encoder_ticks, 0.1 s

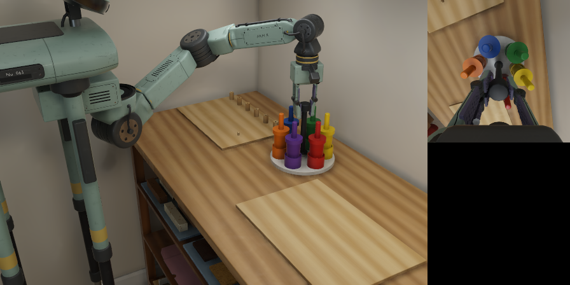R joints -23 115 82 77 -113 -102 -129, 752 -181 170, 0 0 -100, 95 -32 0, 31. Torso joints 609. Base. Camera -53 -1269 747, 37 81 -45, 90 -43 -3
1782,3359,2986,2921,760,886,578,31,609,0,0,2048

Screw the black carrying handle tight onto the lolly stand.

1786,3330,2952,2925,791,861,901,15,610,0,0,2048
